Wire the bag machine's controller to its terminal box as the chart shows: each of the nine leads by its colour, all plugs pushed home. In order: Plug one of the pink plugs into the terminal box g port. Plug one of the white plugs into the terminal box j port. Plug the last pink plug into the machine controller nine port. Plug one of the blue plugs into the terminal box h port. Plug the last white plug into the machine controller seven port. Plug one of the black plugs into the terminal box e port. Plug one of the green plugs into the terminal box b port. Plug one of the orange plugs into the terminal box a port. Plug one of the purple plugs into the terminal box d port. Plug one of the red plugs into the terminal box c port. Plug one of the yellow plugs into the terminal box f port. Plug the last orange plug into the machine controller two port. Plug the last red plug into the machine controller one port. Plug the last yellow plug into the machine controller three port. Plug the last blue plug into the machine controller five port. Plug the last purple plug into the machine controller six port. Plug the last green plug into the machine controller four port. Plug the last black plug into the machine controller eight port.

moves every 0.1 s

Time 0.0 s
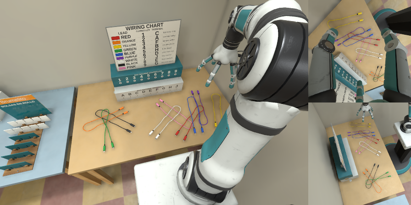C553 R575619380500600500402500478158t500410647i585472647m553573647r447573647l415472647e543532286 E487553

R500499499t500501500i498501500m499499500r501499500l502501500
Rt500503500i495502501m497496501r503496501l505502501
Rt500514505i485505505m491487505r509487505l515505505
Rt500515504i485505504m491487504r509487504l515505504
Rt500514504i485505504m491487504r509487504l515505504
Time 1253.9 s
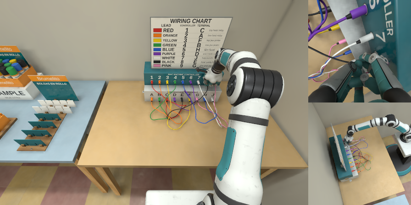C545 R587646432501596528596492525018t500525607i511495646m507512646r504489625l524510579e562559319 E500545

hold
Rt500503493i495504500m501497500r508494488
Ri495506499m501494500
Ri495507499m501492499
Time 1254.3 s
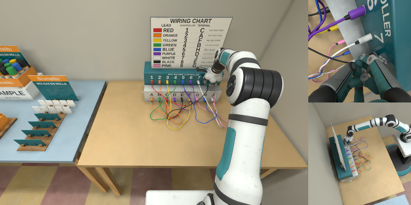C545 R587646432501596528596491525016t500525605i507495646m503510646r505489625l524510579e562559319 E500545

Rt500503494i498509499m505491499
Rt500503494i501511499m508493500
Rt500503494i503510499m510495501
R500499500
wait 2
R500499502
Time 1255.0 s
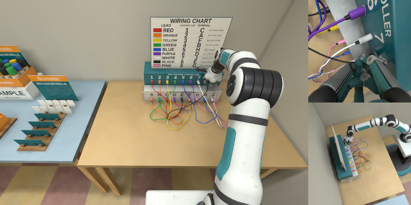C545 R587646432501596528596491525015t500525605i508495647m504510647r505489625l523510579e561559319 E500545

R500499503
R500499503
R500498504i503502501m505500500
Ri506504501m509501500
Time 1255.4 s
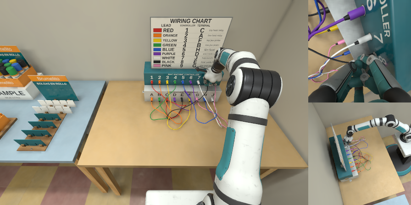C545 R587646433501596528596492525015t500525605i506495646m502509646r504489625l523510579e562560320 E500545

Rt500503493i509506502m512499500
Ri513507503m513500502
Rt500503494i515506505m515503504
Ri517506506m515502505
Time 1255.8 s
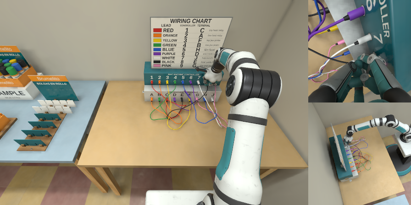C545 R587646433501596528596492525016t500525605i507494645m504510644r505489625l524510579e562560320 E500545

hold
hold
hold
R500499505
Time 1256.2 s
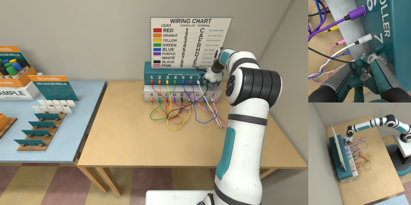C545 R587646432501596528596492525016t500525604i509494646m505511645r505489625l523510579e562560320 E500545

R500500506
R500500507
hold
hold
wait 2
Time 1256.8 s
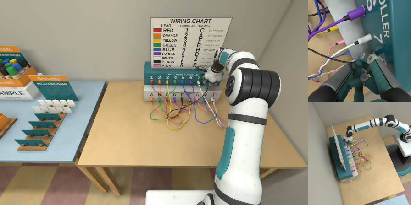C545 R587646433501596528596492525016t500525605i508494646m504511645r505489625l524509579e562560321 E500545

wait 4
R500499507
R501498507
Rt500504494i502504501m505499502
R500498506t500503494i504508502m506496502
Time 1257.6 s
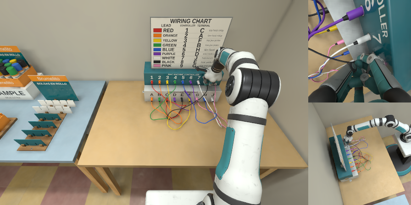C545 R587645433501596528596492525016t500525605i506493645m502511645r504489625l523510579e562561321 E500545

R500498506i504510502m508493502
R501498504i506509503m509495502
Rt500503494i510508504m512499504
Rt500503495i513507505m515502504
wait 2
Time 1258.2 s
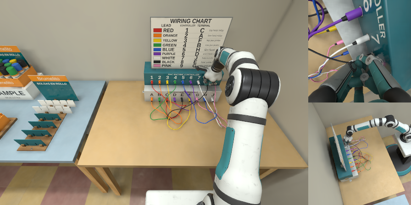C545 R587645434501596528596492525015t500525604i505493646m501511646r504489625l523510579e562561321 E500545

hold
R500499504
hold
Rt500503494i506507501m499494497
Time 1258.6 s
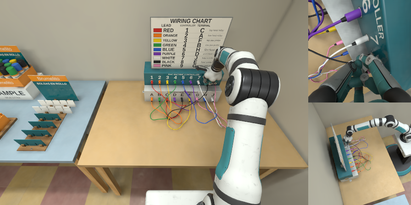C545 R587645434501596528596491525021t500525606i508493648m510516650r504489625l524509579e562561321 E500545

Rt500503494i509508501m496490494
Rt500503494i506509499m496490495
Ri503510498
Rt500503494i499511497
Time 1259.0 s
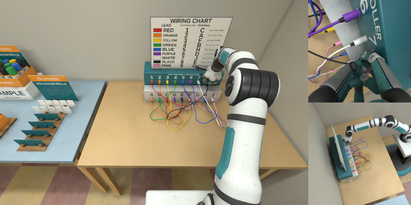C545 R587645434501596529596491525019t500525604i515493648m508514648r504489625l523510579e562561320 E500545

Rt500503494i493513495
hold
hold
Rt500503494i505498500m503504500
Rt500503495i506498500m504505500
